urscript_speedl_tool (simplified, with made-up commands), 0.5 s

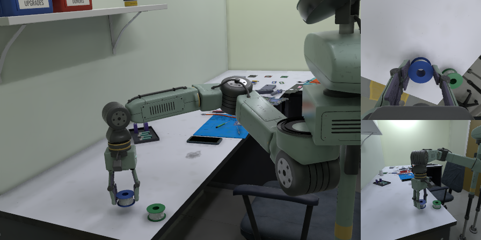R -199 537 1040, 0 100 0, 100 0 1, 51. Camera 589, -2 29 96, 100 7 0

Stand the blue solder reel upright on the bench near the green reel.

speedl(in_tool([0.002, 0.000, 0.052, 0.00, 0.00, 0.00]), a=5)
rq_move(163)
